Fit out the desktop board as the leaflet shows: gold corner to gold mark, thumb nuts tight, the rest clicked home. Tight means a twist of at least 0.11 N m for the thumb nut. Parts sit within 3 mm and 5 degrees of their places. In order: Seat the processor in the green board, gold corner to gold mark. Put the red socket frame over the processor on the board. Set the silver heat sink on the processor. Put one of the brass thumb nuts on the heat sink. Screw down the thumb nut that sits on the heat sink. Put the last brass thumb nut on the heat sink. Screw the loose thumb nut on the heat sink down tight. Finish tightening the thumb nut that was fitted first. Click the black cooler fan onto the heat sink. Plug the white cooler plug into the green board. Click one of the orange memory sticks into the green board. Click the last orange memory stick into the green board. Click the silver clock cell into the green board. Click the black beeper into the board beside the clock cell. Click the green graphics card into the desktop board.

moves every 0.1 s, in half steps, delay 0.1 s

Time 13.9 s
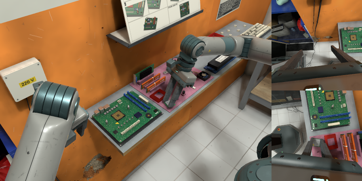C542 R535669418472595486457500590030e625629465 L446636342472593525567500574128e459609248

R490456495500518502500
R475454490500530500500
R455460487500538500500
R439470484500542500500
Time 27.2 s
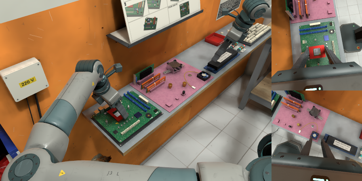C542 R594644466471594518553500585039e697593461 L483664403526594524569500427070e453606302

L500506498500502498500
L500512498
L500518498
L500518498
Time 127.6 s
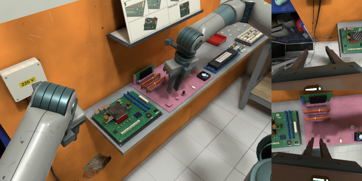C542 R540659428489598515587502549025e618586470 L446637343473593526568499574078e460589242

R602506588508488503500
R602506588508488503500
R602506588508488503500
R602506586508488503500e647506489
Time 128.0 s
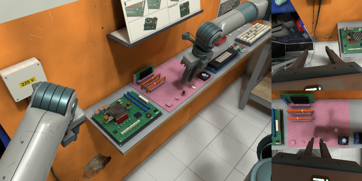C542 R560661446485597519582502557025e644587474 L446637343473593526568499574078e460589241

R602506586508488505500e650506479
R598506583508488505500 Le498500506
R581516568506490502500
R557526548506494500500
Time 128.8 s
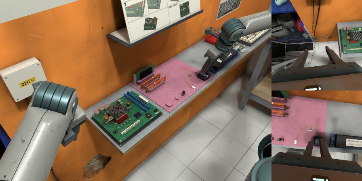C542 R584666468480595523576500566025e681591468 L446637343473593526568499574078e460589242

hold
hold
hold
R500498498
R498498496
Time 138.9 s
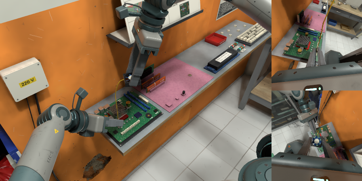C542 R497609386470595495482500598049e581554445 L486655380557565550581467451008e454607262

R480558525500540502500 L475482514505494512500
R480566525500542500500 L473480516505494514500
R480566525500542500500 L471480516505492514500
R480566525500542500500 L469480516505492514500
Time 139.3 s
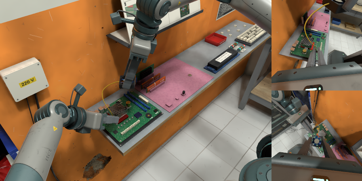C542 R493617390470595502506500600049e579556444 L481653383551568553584474453008e454606262

R480566525502542502500 L467480516507492517500e498482502
R480566525502542502500 L469480518507492517500
R482566525500542502500 L469480518507492517500
R482568523500542500500 L469480516505492514500
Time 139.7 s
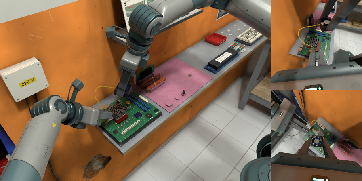C542 R489629395471595510531500595049e575561442 L475649386541570558588484456008e454603262

R480566525500542500500 L469480516505492514500
R480566525502542500500 L471480514505494514500
R482566523500542500500 L475482512505494512500
R482564523500540502500 L481486511503494510500
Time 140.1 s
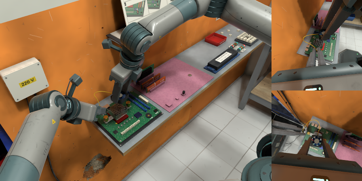C542 R485641399475595517555500584048e569567439 L469646388532572562591493460008e454601262

R489560517500534502500 L485488509503496508500
R493550512502524502500 L489490507502498506500
R500532504 L496492504502498504500
R500512500500504500500
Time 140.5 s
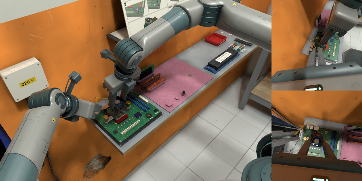C542 R482652402479595522572500570048e565574436 L466644390527572564593499462008e453600262

hold
hold
R504498500
hold
R502502498 L502498500
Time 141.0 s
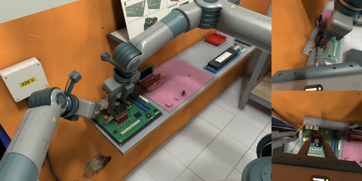C542 R482654402479595522573500568048e565575436 L465644390526572565593500463008e453600262

R502506496
R502510496
R502514498
R502518498
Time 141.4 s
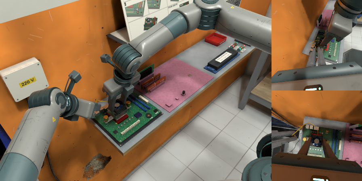C542 R481656402479595522573500568048e564575435 L465644390526572564593500463008e453600262

R502524498
R504530498
R504538500
hold
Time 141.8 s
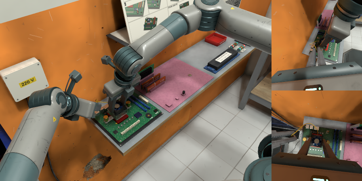C542 R481657402478595523573500568048e564577435 L466644390526572565593500463008e453600262

hold
R504520498e498508498
R504506498e500498498
R504496498
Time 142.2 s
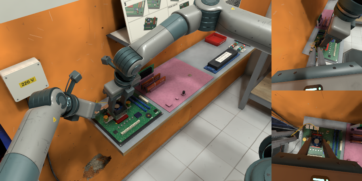C542 R481657402478595523573500568048e564577435 L465644390526572564593500463008e453600262

R504490498
R504488498
hold
hold
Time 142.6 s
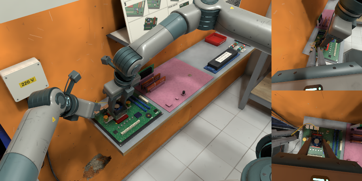C542 R481657402478595523573500568048e564576435 L465644390526572564593500463008e453600262

hold
hold
R504488498498500498510
R504488498498500498508
hold
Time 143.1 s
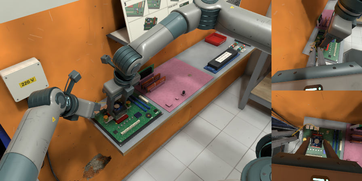C542 R481656402478595523573501568059e564575435 L465644390526572564593500463008e453600262

R504502500
R504490500
R504468500
R512454499500494502500 L506492504500496500500
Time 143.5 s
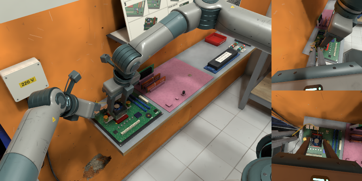C542 R481655402479595522573500568056e564575435 L465644390526572564593500463008e453600262

R529462494500482506500 L509480511500486500500
R549478494501470512500 L516476527500474500500
R562494499501462516500 L527484544500462502500
R570500509501458518500 L534492559500458502500
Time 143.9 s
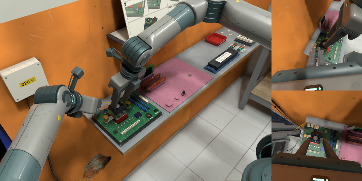C542 R486649401472594520564503576056e569571439 L466642393519572567596499472008e453599263

R571506519499456518500 L535496565500456500500
R568508529499456516500 L533498567500454500500e490498583
R562512537501456516500 L533498565500454500500
R559512544501456518500e611526568 L533498565500454500500
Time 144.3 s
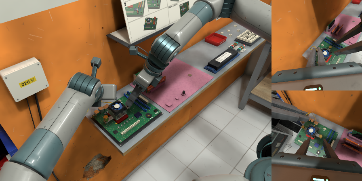C542 R498650405458590510541509591056e585573454 L472641404501572569600500499008e451598274

R557512546501456518500 L533502565500454500500
R557510548501456518500 L532510562502452500500
R557512548501456518500 L530520558502452500500
R557512550501456518500 L526534550502452500500
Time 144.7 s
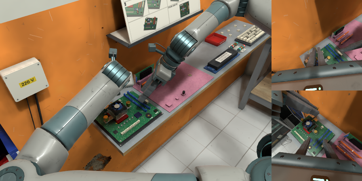C542 R508653413447585498514511598056e606577466 L477643416481572566596500527008e451600293

R555512550501458518500 L521548540500454502500
R555512548499456516500e617518525 L516560527500454502500
R551510550501456516500e605512516 L509566515500454502500e532548585
R544508553501456518500e595512511 L506564504500460500500
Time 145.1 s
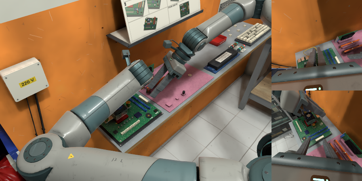C542 R517655422441579482486512598056e628583472 L480652423463572559585500553008e455607313

R536506555501460518500e578526506 L502554500500470500500
R528506558501462516500e568554505 L502544498500478500500
R520504562501460516500e554576502 L500526498
R513504563503458516500
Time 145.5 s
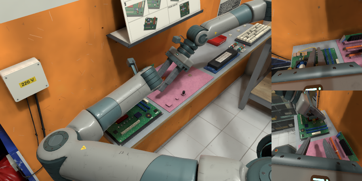C542 R523657433439573468462509592056e644587474 L481661424453572551573500568008e460615322

R505504567503456518500
R497502564501458518500
R494510550501464516500
R496518532501472512500
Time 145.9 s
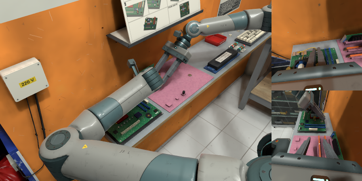C542 R524657444442568455441504581056e648600474 L481662424452572550573500569008e460615323

R497516516501484508500
hold
hold
hold
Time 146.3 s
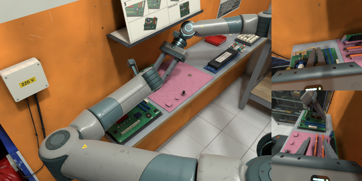C542 R523660449444564447431500573056e645606473 L481662424453572550573500569008e460615323

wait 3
R500498496 L500500496
R498498496 L498500496
hold
R498498496
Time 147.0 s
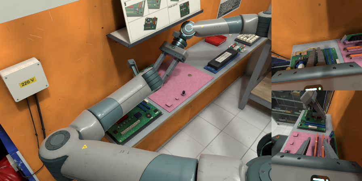C542 R523660448444564447432500573056e645606473 L481662423453572550573500569008e460615323

hold
hold
hold
L502502498502500502500
L502506500
